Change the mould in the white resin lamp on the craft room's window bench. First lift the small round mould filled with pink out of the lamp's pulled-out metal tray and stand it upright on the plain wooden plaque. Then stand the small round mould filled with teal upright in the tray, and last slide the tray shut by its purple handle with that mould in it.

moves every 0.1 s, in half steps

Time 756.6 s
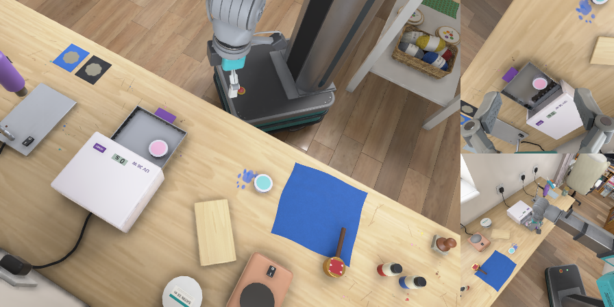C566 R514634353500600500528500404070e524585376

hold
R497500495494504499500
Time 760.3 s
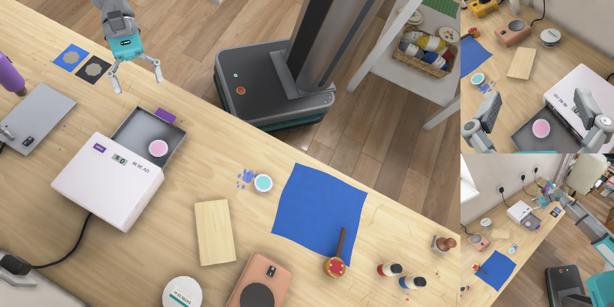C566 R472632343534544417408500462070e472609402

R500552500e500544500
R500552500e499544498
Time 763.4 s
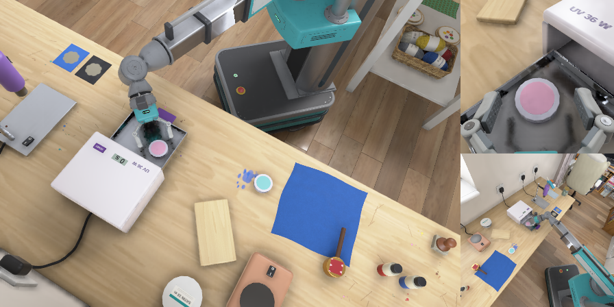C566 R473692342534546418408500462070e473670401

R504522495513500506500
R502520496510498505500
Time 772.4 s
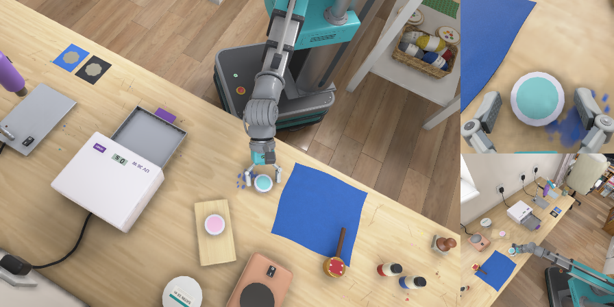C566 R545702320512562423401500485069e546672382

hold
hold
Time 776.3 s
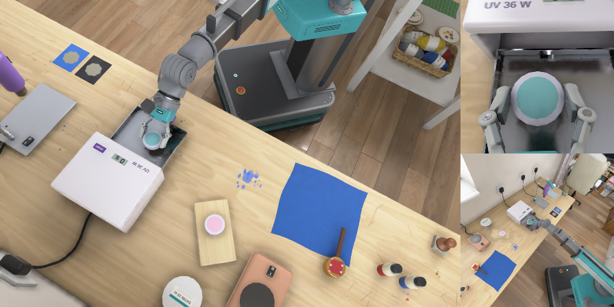C566 R468690344465562430411500545050e499660399

R466500510501508502500
R484500505
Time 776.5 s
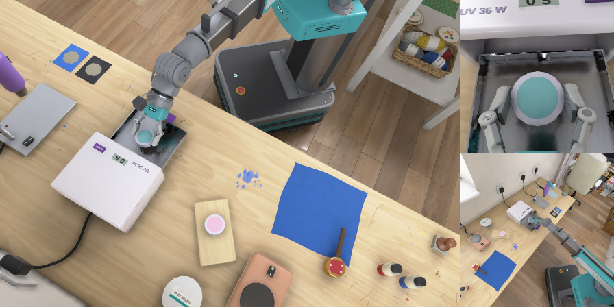C566 R464690345462562431412500548050e497660399

R495498503500502500500
R500498500
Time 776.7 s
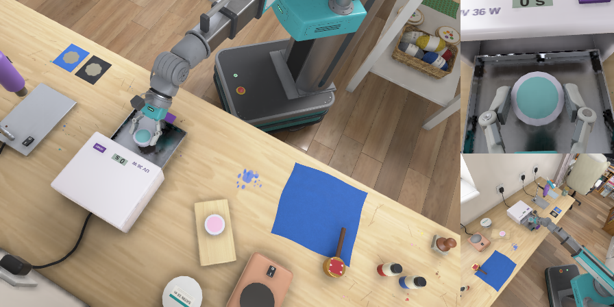C566 R463690346462562431412500548050e496660399

hold
R500500500
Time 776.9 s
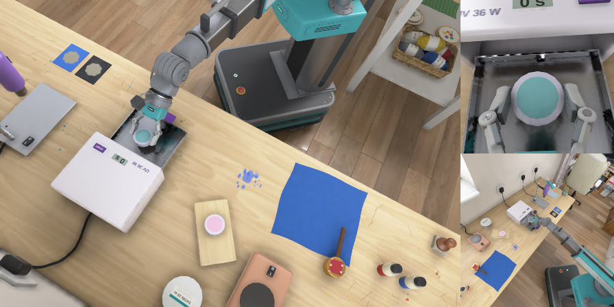C566 R463690346462562431413500549050e496660399

R500510500e500510500
R500526500e500526500
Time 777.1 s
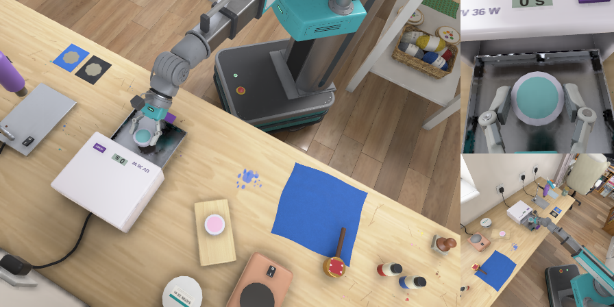C566 R463691346462562431413500548050e496661399

R500538500e500538500
R500536500e500536500
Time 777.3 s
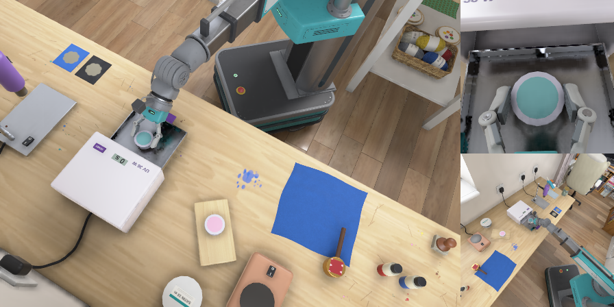C566 R463695346462562431413500548050e496665399

R500524500e500524500
hold
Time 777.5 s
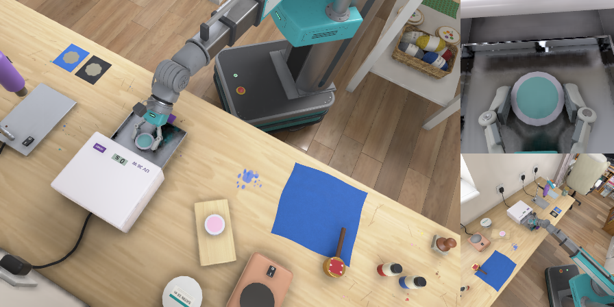C566 R463698346462562431413500548050e496668399

hold
hold
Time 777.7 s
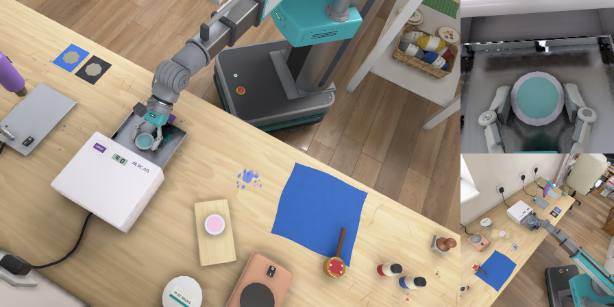C566 R463698346462562431413500548050e496668399

hold
R500502500500500500520
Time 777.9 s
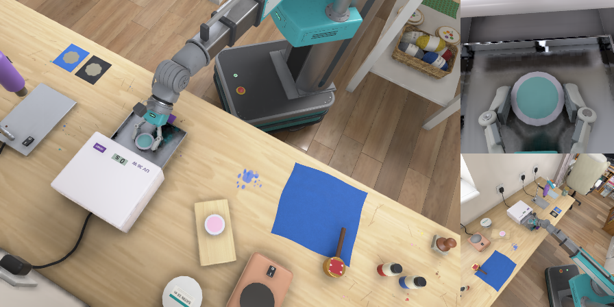C566 R463698346462562431413500548050e496668399

R500500500
R501492502495500503500
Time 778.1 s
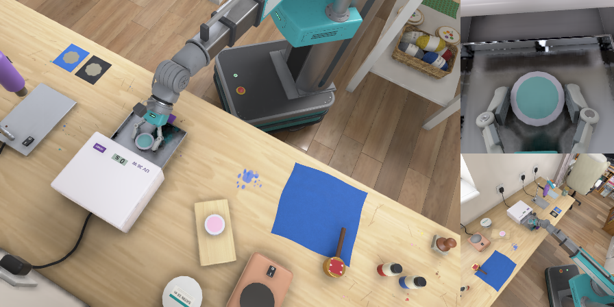C566 R463698346462561431413500548056e496668399

R503480505488500507500
R512468519480500510500
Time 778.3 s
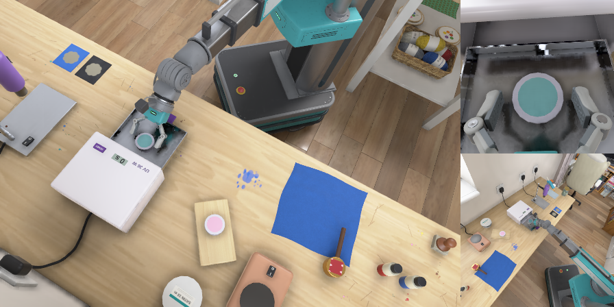C566 R464695346460556428413500548069e497668401

R521464537477500512460
R536472565485500510460
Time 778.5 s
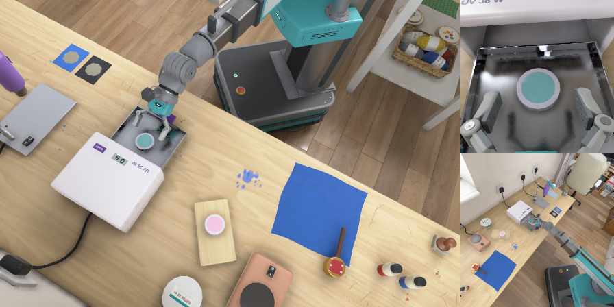C566 R467692351458549424413500548068e501668407

R546486585493500504460
R551494593497500502460
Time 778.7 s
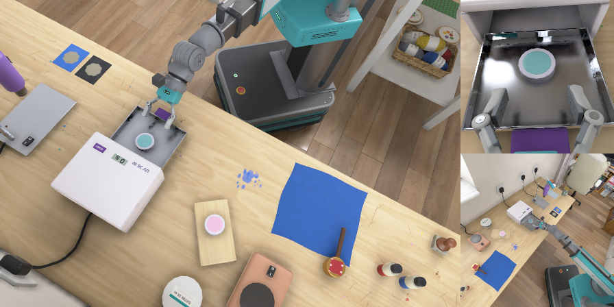C566 R472691361457547423413500548054e506668416

R552500590500500500460
R544512578507500496464
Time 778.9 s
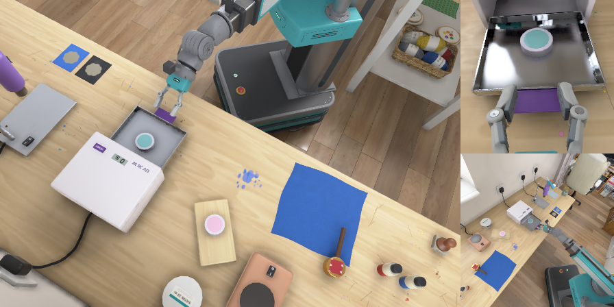C566 R477691371457548423413500548036e512668426

R534524561514500492500
R516530530517500489500
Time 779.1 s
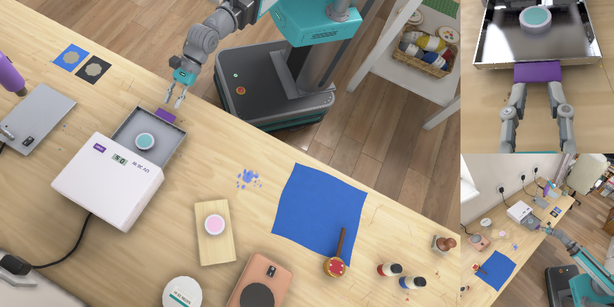C566 R480694377459553426412500548017e516668432

R503530505520500490500
R497526495516500492500
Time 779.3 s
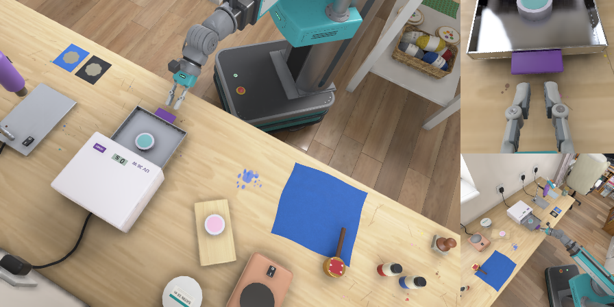C566 R480697376461559430412500548014e515668431

R498516497510500494500
R500508500
